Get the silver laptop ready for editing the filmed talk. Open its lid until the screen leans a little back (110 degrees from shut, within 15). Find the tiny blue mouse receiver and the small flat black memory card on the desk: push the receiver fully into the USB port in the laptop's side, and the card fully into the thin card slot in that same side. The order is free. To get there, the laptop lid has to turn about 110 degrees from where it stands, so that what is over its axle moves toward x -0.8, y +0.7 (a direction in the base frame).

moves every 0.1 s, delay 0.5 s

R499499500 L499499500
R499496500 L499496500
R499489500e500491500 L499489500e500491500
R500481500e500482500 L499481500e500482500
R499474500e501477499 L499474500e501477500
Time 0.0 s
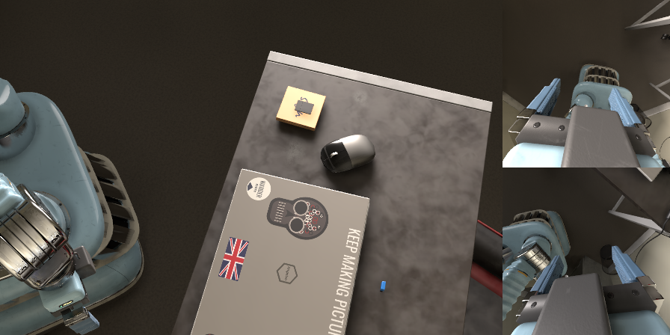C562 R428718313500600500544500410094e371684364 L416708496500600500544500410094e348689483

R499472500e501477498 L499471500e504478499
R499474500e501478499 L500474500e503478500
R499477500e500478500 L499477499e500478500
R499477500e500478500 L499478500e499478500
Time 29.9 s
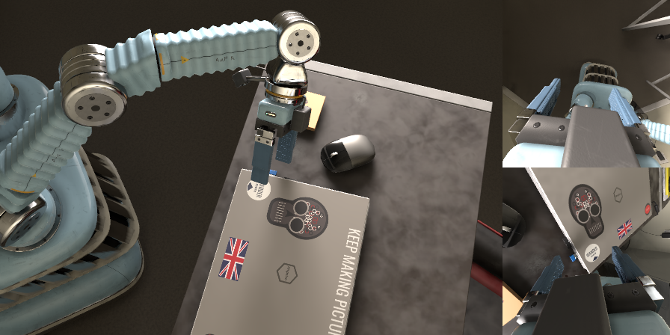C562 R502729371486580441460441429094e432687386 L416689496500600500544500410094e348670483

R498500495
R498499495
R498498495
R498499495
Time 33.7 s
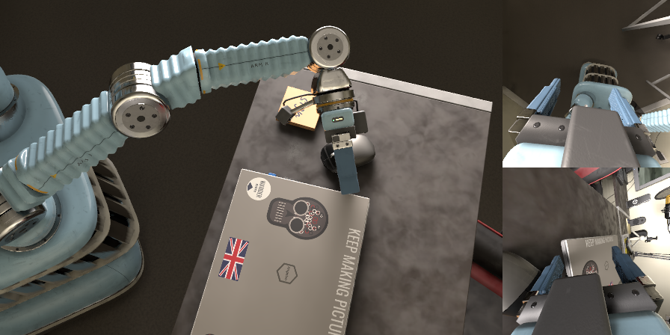C562 R534726360518550415487416447094e446705392 L416689496500600500544500410094e348670483

R498499495
R498498496
R498496497500500499500
R497494497499501497500
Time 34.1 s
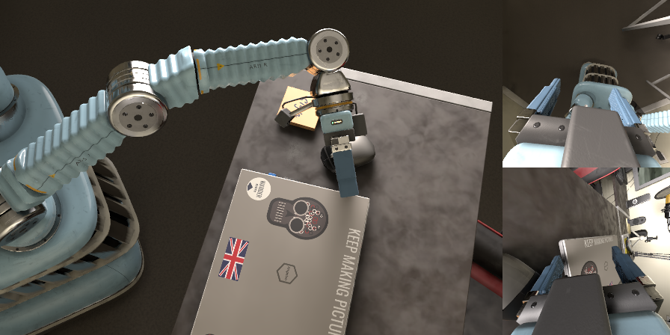C562 R533725359518550415486416447094e445704391 L416689496500600500544500410094e348670483

R496490498498501495500
R495486499498500494500
R494482500497500492500
R493480499496500490500
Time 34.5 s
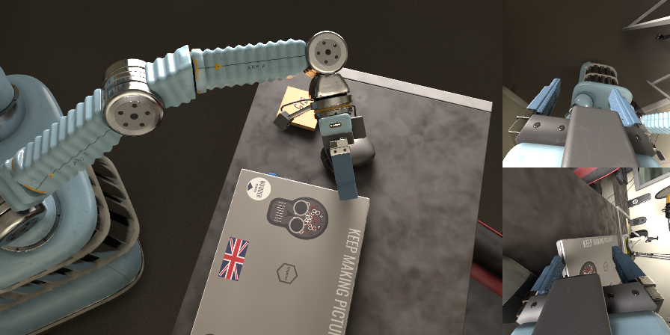C562 R533725358518550416486416447094e444702391 L416689496500600500544500410094e348670483

R493480500496500489500
R493481500497500490500
R494487499
R496492498
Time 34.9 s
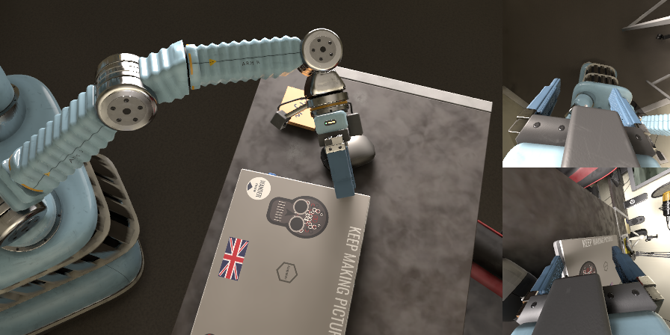C562 R532723358521548415480417448094e441699391 L416689496500600500544500410094e348670483

R498495498499501499500
hold
hold
R500500501499500501500
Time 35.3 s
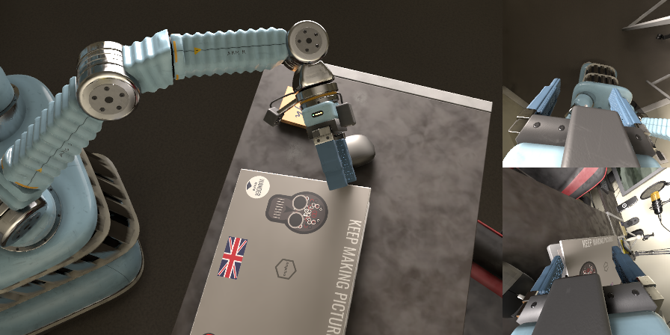C562 R530717358528542413469418451094e435693393 L416689496500600500544500410094e348670483

R501503502
R502508501500500501500
R502511497
R499509492
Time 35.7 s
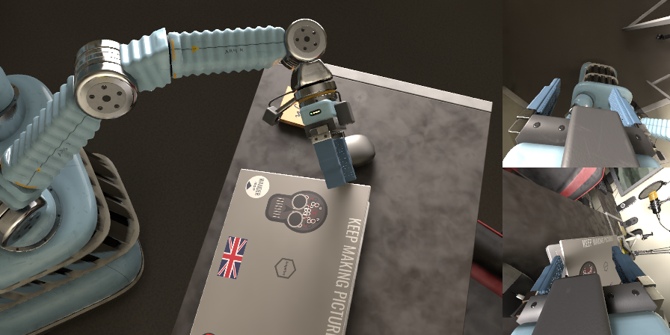C562 R530716358528541413468419451094e435692393 L416689496500600500544500410094e348670483

R497503489
R496496491
R497492495500501500500
R496488498499503499500
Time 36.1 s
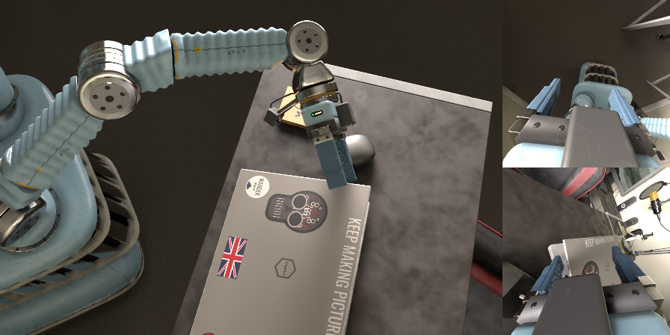C562 R530718359527541413469418452094e436693393 L416689496500600500544500410094e348670483

R495486499498505497500
R491482501497506494500
R488476502496507490500
R484473503495507488500
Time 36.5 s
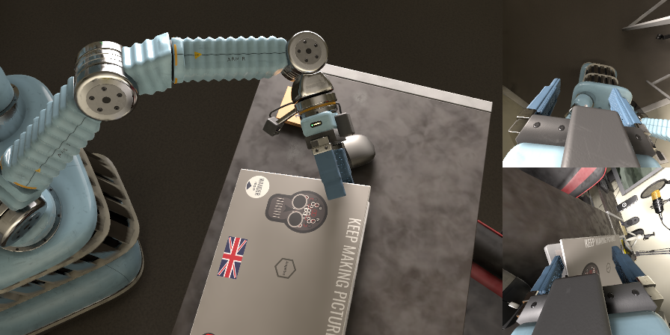C562 R530720355527541413469418452094e435692392 L416689496500600500544500410094e348670483

R481472504495508487500
R479473504495508486500
R477474504496509485500
R476476504497509485500
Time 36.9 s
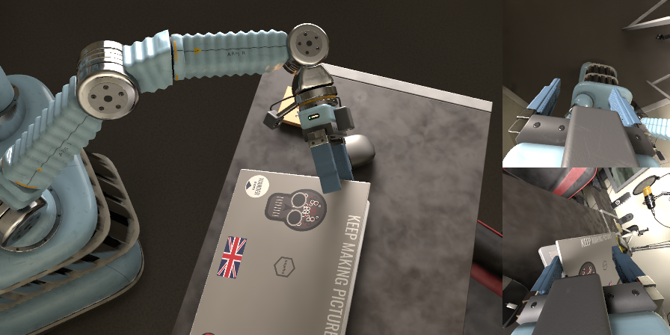C562 R528715356523537410462419456094e435693393 L416689496500600500544500410094e348670483

R475478504497509486500
R473480504497509486500
R472481504498509485500e485495511
R471483505499509485500
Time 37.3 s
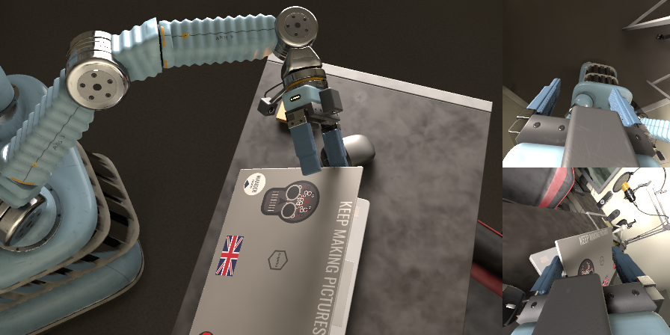C562 R521705358521528406444425466094e431691396 L416689496500600500544500410094e348670483

R471485505499509485500
R471487505499508485500
R470489506499508485500
R468491506500508484500
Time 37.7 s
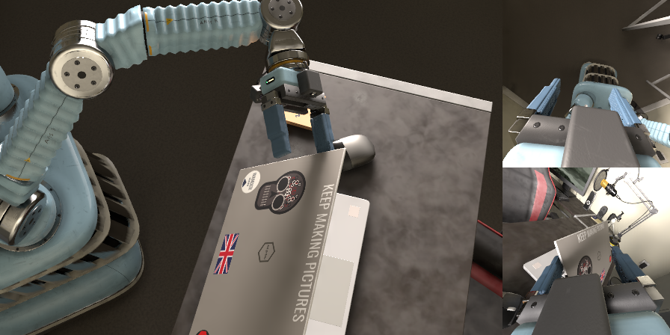C562 R512697361515521403426437475094e426688400 L416689496500600500544500410094e348670483

R469493506501508484500
R469495506502507484500
R469497507502507483500
R469499507502507483500
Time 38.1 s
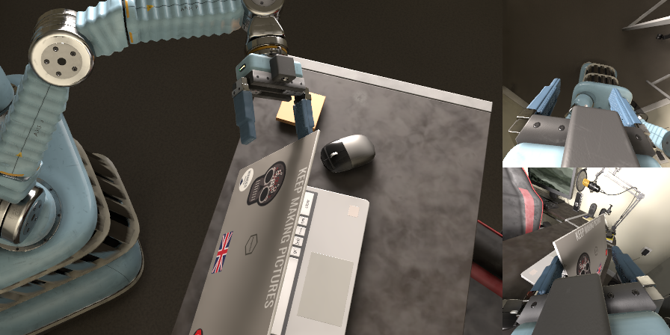C562 R502692364510518402413454483094e418685403 L416689496500600500544500410094e348670483

R470501508502506483500
R470504508503506483500
R471505508503505483500
R472507507503504483500
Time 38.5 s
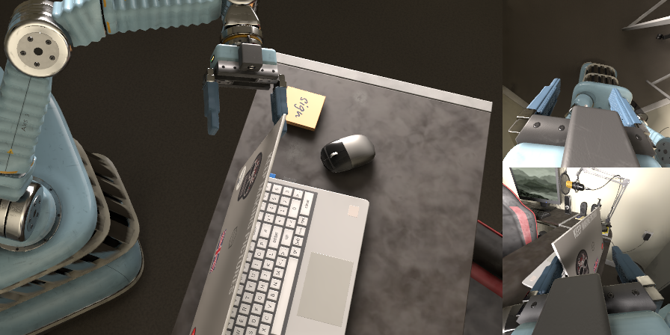C562 R490691367506518402404475490094e410682405 L416689496500600500544500410094e348670483

R473509507503504483500
R473511507504503483500
R475512507504503483500
R479511506503502486500
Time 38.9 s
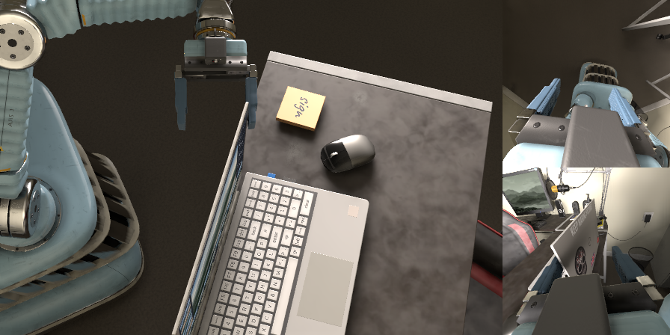C562 R478692371502520402400499497094e401679406 L416689496500600500544500410094e348670483

R485509505502501489500
R494504505
R502500508501500498500
R508498517
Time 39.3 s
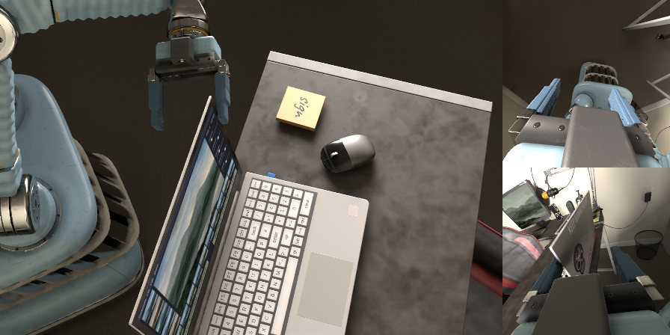C562 R468696374504523403403523501094e390677407 L416689496500600500544500410094e348670483

R512497525
R513497534
R513498536
R511498533
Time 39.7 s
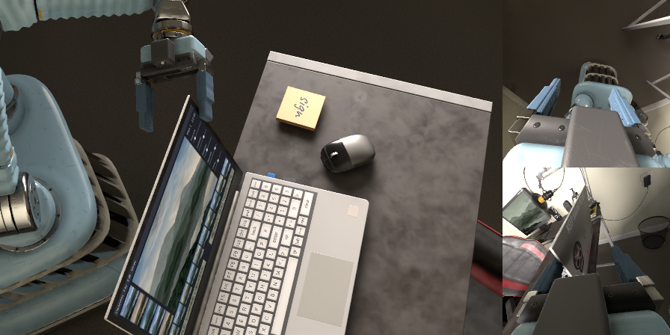C562 R463699377506525403406535503094e384677409 L416689496500600500544500410094e348670483

R508499525
R504499513
R501499504
hold
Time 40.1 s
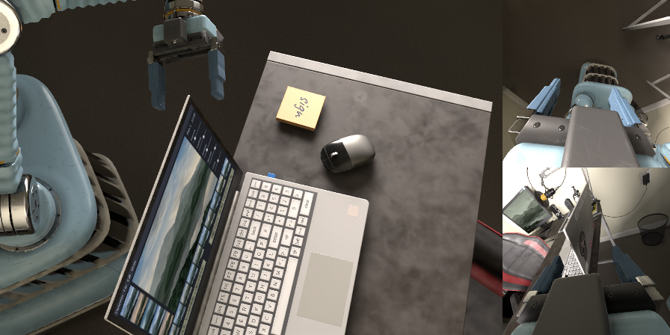C562 R468699388506525403406535504094e389681414 L416689496500600500544500410094e348670483

hold
hold
hold
hold
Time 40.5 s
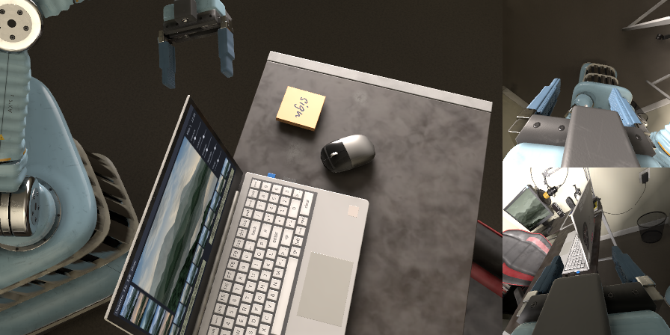C562 R471699397506525403406535504094e395687420 L416689496500600500544500410094e348670483

hold
hold
hold
hold
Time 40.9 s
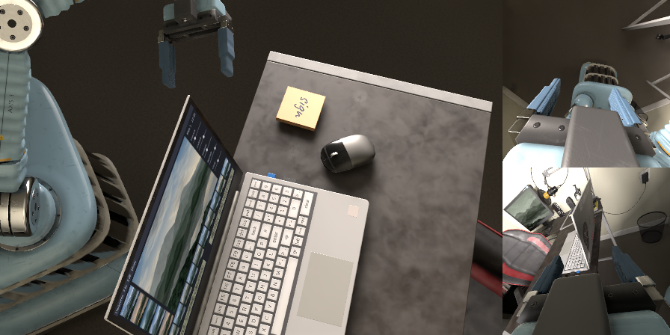C562 R471699397506525403406535503094e395687420 L416689496500600500544500410094e348670483

hold
hold
hold
hold
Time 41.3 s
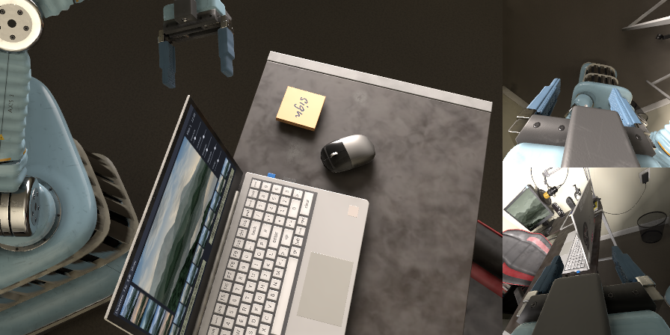C562 R471699397506525403406535503094e395687420 L416689496500600500544500410094e348670483

done
